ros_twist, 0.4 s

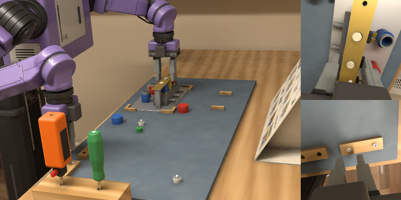R 291 -454 67, 0 0 -100, -6 -100 0, 22. L 417 62 91, 0 0 -100, -100 5 0, 40. Base. Camera 807 -1419 558, -27 90 -34, 96 27 -7

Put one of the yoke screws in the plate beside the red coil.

right_twist: {linear: {x: 0.021, y: 0.002, z: -0.041}, angular: {x: 0.00, y: 0.00, z: 0.00}}
right_gripper: {position: 0.022}
left_twist: {linear: {x: 0.001, y: 0.025, z: 0.059}, angular: {x: 0.00, y: 0.00, z: 0.02}}
left_gripper: {position: 0.040}
cmd_vel: {linear: {x: 0.000, y: 0.000}, angular: {z: 0.000}}
